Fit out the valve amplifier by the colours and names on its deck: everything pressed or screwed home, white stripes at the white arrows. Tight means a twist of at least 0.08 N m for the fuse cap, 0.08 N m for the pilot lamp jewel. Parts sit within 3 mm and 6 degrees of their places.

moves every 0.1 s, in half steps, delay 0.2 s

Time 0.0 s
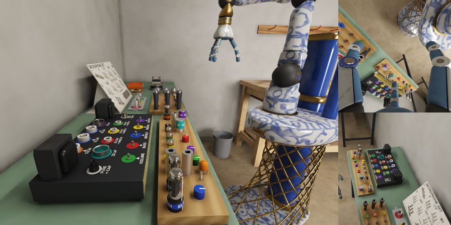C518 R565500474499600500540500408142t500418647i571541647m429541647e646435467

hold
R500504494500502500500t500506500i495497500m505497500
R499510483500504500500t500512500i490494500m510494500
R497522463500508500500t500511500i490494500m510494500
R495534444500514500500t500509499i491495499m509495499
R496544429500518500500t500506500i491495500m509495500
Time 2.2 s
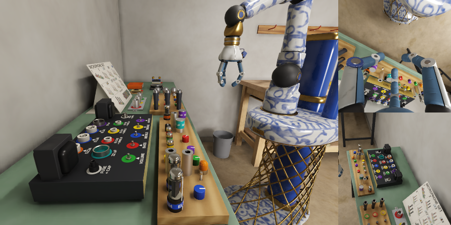C518 R562524435500600500507500400033t500470645i519511644m481511644e636434458

Ri504502501m496502501e491478495
Re490470492
R500500500e488470492
R500498500e490474492
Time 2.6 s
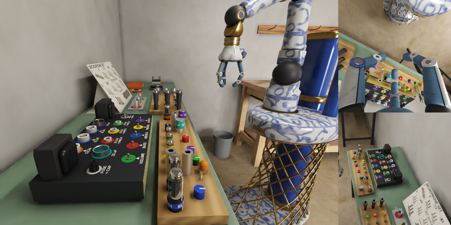C518 R562524435500600500507500400044t500469646i526515647m474515647e635431457

Re493482496
hold
hold
hold
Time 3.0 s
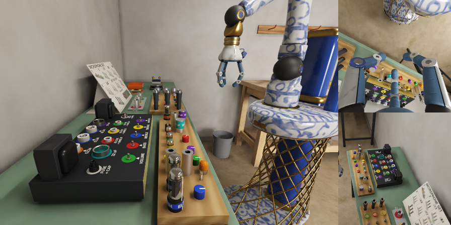C518 R562524435500600500507500400045t500469647i526515647m474515647e633426455

R500498500
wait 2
B504503497
B510508491
B518513484
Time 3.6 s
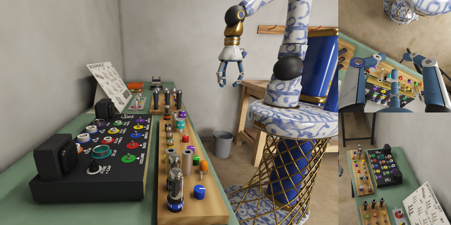C518 R562524435500600500507500400045t500469647i526515647m474515647e633426455

B525518478
B531522473
B536526469
B541529465
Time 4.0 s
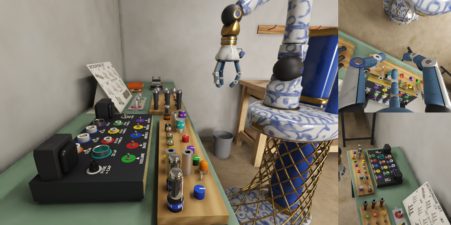C518 R555524431500600500501500400045t500469647i526515647m474515647e626426445

B544531462
B546532461
B547533459
B546533460
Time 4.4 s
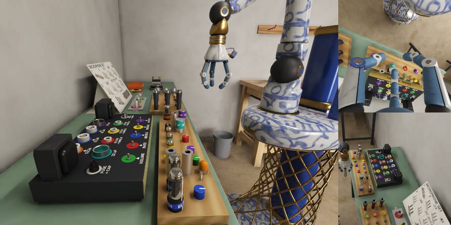C518 R543524423500600500492500400045t500469647i526515647m474515647e616426433

B544532462
B541529465
B537525469
B532523473
